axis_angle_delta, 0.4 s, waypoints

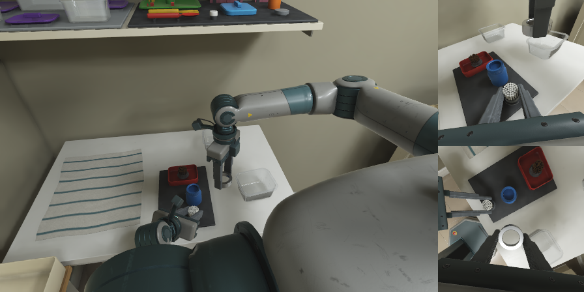R 555 47 163, 0 0 -100, 74 -67 0, 58. L 527 158 53, 64 -45 -62, -58 -82 0, 36. Camera 10 206 762, 75 -20 -63, -25 -97 1

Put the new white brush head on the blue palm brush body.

right position: 0.0 0.0 0.0; rotation: -0.09 -0.25 -0.96 0.3; gripper: 4.8
left position: 1.0 -0.2 6.0; rotation: -0.17 0.94 -0.30 0.3; gripper: 0.1
